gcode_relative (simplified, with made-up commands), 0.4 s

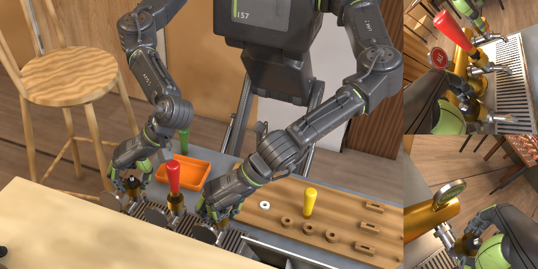R 628 -107 151, 0 0 -100, 46 -89 0, 30, tips 16 26 124, 23 70 125, 6 71 124, -10 40 63, -21 39 57. L 626 112 149, -1 -1 -100, -47 88 0, 30, tips 14 -25 124, 24 -70 125, 6 -70 124, -10 -40 63, -21 -39 56. Base. Camera 1284 384 985, -69 -33 -65, -42 91 -2

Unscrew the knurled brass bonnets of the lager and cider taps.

T1 G91 G1 X-0.3 Y-1.0 Z0.0 A0.0 B-0.2 C26.1 S14.6
T1 M100 (thumb) -0.6 2.5 -0.6
T1 M100 (index) 0.4 -3.3 -0.4
T1 M100 (middle) 0.3 -3.5 -0.6
T1 M100 (ring) 0.1 -0.2 -2.8
T1 M100 (little) -0.6 1.1 -2.5
T2 G91 G1 X0.1 Y-0.2 Z0.0 A0.1 B0.2 C26.0 S14.7
T2 M100 (thumb) 0.2 -2.1 -0.3
T2 M100 (index) -0.3 2.2 -0.3
T2 M100 (middle) 0.4 1.8 -0.6
T2 M100 (ring) 0.1 0.1 -3.0
T2 M100 (little) -0.4 -0.6 -2.5
